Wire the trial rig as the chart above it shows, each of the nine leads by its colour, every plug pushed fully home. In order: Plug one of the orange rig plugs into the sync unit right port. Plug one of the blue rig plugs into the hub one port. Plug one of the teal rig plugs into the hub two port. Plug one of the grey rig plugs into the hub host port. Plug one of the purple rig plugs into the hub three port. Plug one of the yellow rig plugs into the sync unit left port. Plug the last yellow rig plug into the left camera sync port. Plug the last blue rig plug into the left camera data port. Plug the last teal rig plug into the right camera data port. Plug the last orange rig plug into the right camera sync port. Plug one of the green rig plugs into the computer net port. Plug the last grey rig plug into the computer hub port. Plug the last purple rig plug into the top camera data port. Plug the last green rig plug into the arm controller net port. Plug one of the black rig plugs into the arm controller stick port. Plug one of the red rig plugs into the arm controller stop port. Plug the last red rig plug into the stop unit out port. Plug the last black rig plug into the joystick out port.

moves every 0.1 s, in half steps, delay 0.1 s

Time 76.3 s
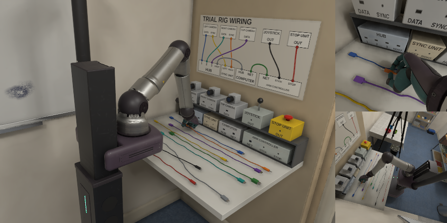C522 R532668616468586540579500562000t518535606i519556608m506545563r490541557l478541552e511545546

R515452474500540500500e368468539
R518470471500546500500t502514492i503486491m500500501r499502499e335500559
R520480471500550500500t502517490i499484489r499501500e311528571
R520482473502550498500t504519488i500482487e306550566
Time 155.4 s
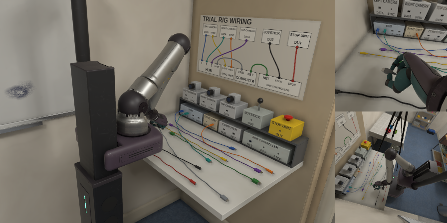C522 R488659591477586546590500543005t519532607i518559609m507545562r490542556l478542550e512538540

R555488531500548500500
R553490531500550500500
R553490533500550498500
R553492533500550498500
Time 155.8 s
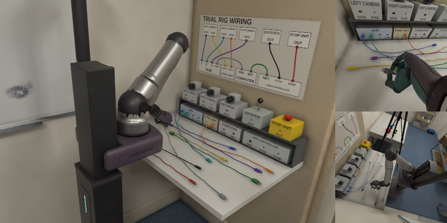C522 R498657597490586551598500518005t519532607i518559609m507545562r490543555l478542551e510537541

R553492533500550500500
R555492531500550500500
R553490533500550500500
R555490533500550500500
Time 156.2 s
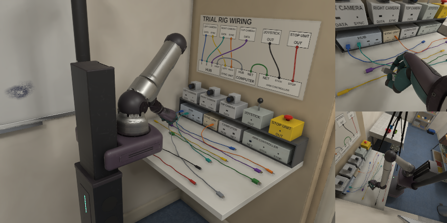C522 R507656602505586551600500491005t519532607i518559609m507545562r490543555l478542551e508538543

R555492533500550500500
R555492533500550500500
R555492533500550500500
R553492533500550500500
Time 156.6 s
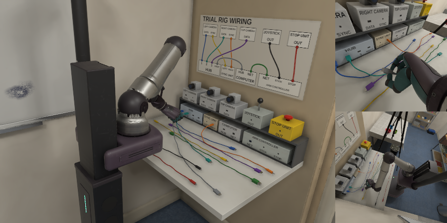C522 R516655608518586548593500464005t519532607i518559609m507545562r490543555l478542551e508542546

R554490535500550500500
R556492536500550498500
R563500541500548500500
R570508546500548500500
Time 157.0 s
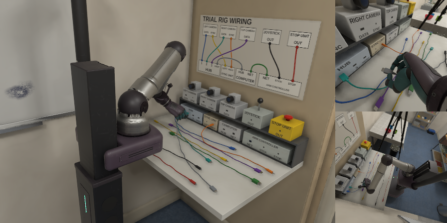C522 R525654614531586541580500440005t519532607i518559609m507545562r490543555l478542551e508547550

R577524554500540500500
R577534556500530498500
R568540550500518498500t500513492i503484490
R555538539502510498500t501516491i504482488
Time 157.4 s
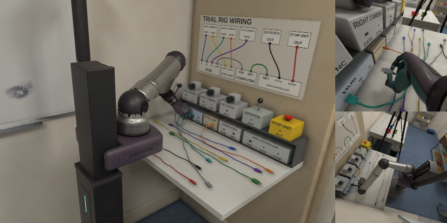C522 R538658622539586533565500424005t519532607i518559609m507545562r490543555l478542551e509559556

R541532528t501518489i504480486
R531524520t501520487i504478484
R518514512t501516490i504481487
Rt500512493i503485491m500501499r500501499l500500499
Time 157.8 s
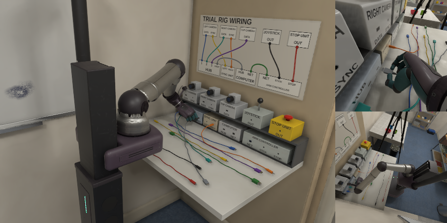C522 R545663627540586532563500422005t519532607i518559609m507545562r490543555l478542551e509569559

Rt500510494i503486492
hold
Rm500500501r500500501l500500501
hold
hold
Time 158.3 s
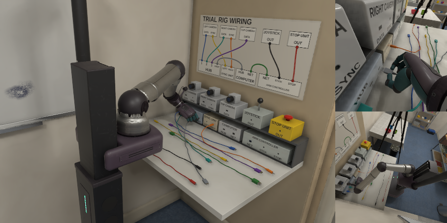C522 R545664628540585533563500422006t519532607i518559609m507546562r490543556l478542551e509570559

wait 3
R502496500496498499500
R506494503492496498500
R507494505
R509496504496496499500
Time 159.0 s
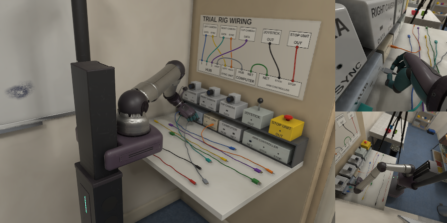C522 R546664628540586532564498423006t519532607i518559609m507546563r490543556l477542551e509571559

R507498504
R508498502
R507498504
R507498504
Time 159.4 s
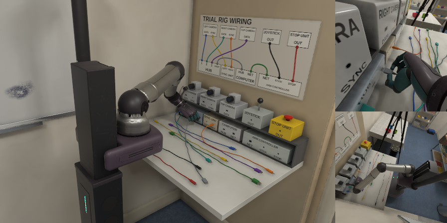C522 R547663629540586531565497424006t519532607i518559609m507546563r490543556l477542551e509572560

R507498504
Rt500512493i503485490l501500500
R506496503t501514492i504483489
Rt501516491i504481487
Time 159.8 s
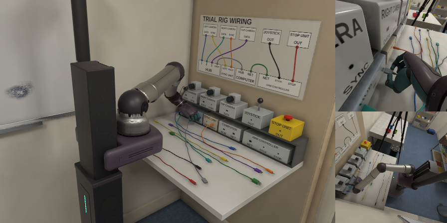C522 R548664629540586531565497424005t519532607i518559609m507546563r490543556l478542551e509573560

Rt501519489i504479485
Rt502521487i506477483
Rt502523485i506475481
hold
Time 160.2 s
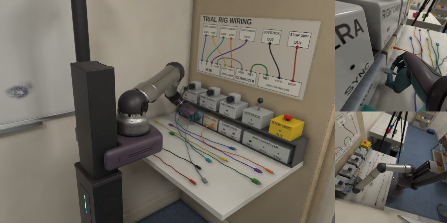C522 R548663629540586531565497424005t518532607i518559609m507546563r490543556l478542551e508573560

hold
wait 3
R508496500500492500500
R513496498500486500500
R515496499
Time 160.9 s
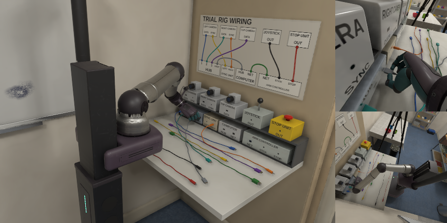C522 R548664629540586531565497424005t518532607i518559609m507546563r490543556l478542551e509573560

R514496503
R509498508502512500500
R506496511502526498500
R506496513502526498500
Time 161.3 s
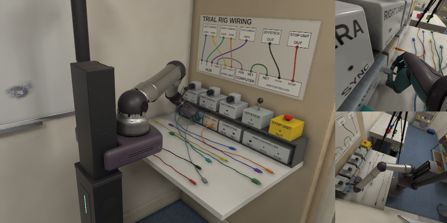C522 R549663629539586532568497427005t517532607i518559609m507546563r490543556l478542551e510571559

R508496512
R511496506500500500500
R513496505500488500500
R514496503
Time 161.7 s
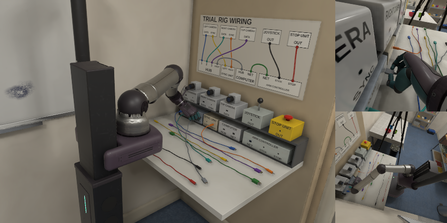C522 R549664630542586528560497420005t515533607i518559610m507546563r490543556l478542551e507576561

hold
hold
Rt506522486i506475480
hold
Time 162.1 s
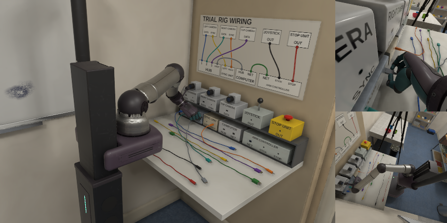C522 R550663631540586530564497424005t516533607i518559610m507546563r490543556l478542551e508575560

hold
R509496504
R511496504
R513496507
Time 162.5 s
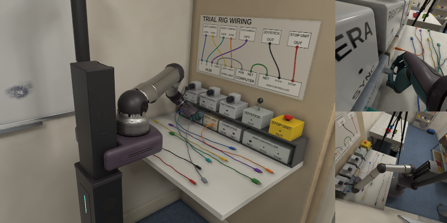C522 R550663631540586530565497424005t516532607i518559610m507546563r490543556l478542551e508575560

R515496507
hold
Rt504523485i506475481
hold
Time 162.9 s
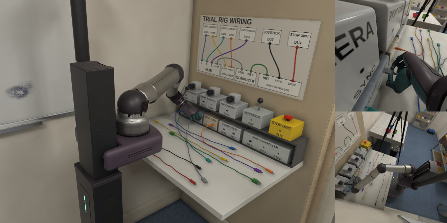C522 R550664631540587530565497424005t516532607i518559610m507546563r490543556l478542551e508575561

hold
R510496502
R504496499t504518489i505480486
R501496494t501507497i501492496
R497498493t500499500i500501500
R498498491t500497500i500503500
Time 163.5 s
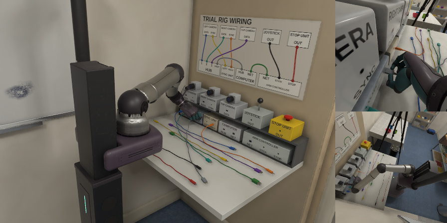C522 R550663631540586530564497424005t516532607i518559610m507546563r490543556l478542551e508575560

Rt499495500i499506500
Rt500493501i499508499m500499505r500498503l501498502
R497496495t501494500i500505498m500498507r500499503l500499503
R491486492500498500500t502499499i500501498m500498507r500498506l501498506
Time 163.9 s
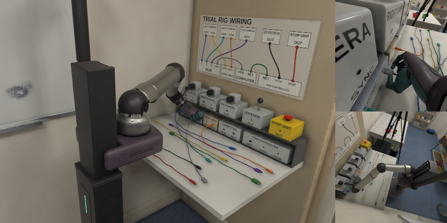C522 R550663630541586530564497424013t515527607i517565610m507545564r490543556l478542551e509574560

R484476487t501503499m500499506r500499503l500499503
R474462477500494500500t501504499m500500505
R465454471500490500500r500498503l500499503
R456450467500478500500
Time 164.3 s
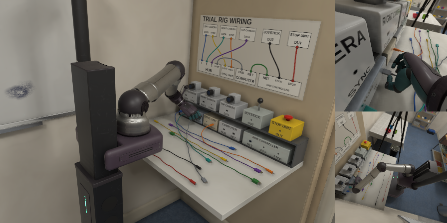C522 R548661629540586531565497424013t517527607i517566608m507543572r490541561l478540556e509570559

R451452468502466502500r500499503
R455462471502456502500r500500502l500500502
R460472476500452502500t500497500i500502500
R463482481500450502500r500501501
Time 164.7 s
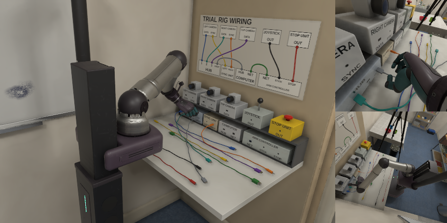C522 R540653625535586537576497435011t517528606i517566608m507544574r490539565l478539559e510556554

R466486485500450502500
R468488486502448502500
R470488486502448502500
R470490486500448502500
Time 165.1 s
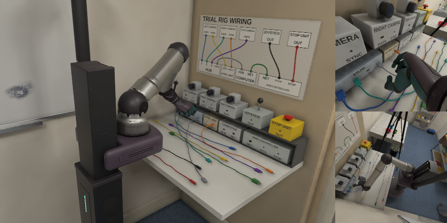C522 R534651623522586545591498459015t517526606i517568608m507544574r490540566l478539560e511547548

R470490488500450500500
R470490488500450500500
R472490488502450500500
R472488488502448502500
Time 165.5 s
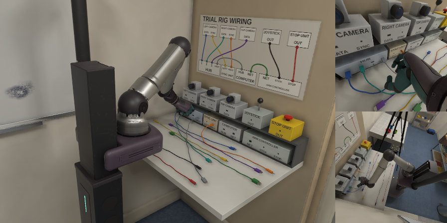C522 R529650622509586550599498486015t517525606i517568608m507544574r490540566l478539560e513541542

R472488488502448502500
R470490488500448502500
R470490488500450502500
R469490490500450502500
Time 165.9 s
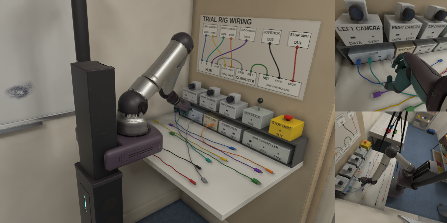C522 R524648620494586550599499514015t517525606i517568608m507544574r490540566l478539560e515536536

R471490490502450502500
R471494490502448502500
R471504490502448502500
R473530491502452502500
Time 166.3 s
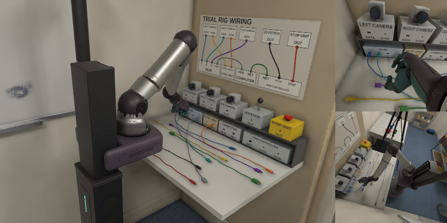C522 R519647619480586547591500540015t517525606i517568608m507544574r490540566l478539560e518534530

R475558491502458502500
R481576494502470500500
R489578496502482500500e562586504
R494568497e545574509
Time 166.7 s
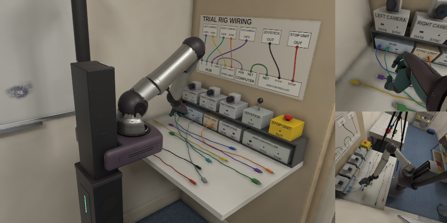C522 R514654618468586540579500561015t517525606i517568608m507544574r490540566l478539560e528542527

R499554496e533560509
R498534498e519538506
R500516498
hold
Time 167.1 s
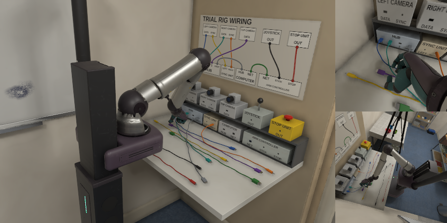C522 R514664618467586540577500564015t517525606i517568608m507544574r490540566l478539560e534552528

hold
hold
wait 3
R492506509
R486516522
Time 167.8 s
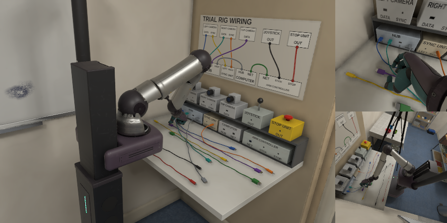C522 R514665618467586540577500564015t517525606i517568608m507544574r490540566l478539560e534553528

R477526532
R477532534
R482532527
R489530516
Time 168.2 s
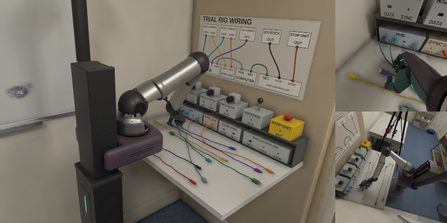C522 R511668622467586540577500564015t517525606i517568608m507544574r490540566l478539560e533556533

R495526507
R498522502
R498516500
R498512498
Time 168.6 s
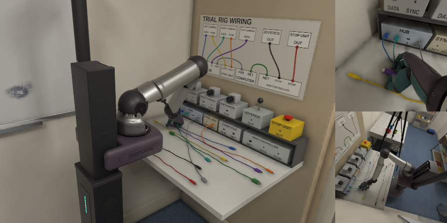C522 R510673625467586540577500564015t517525606i517568608m507544574r490540566l478539560e532561536

hold
hold
Ri499500500l501500500
R498504498
hold
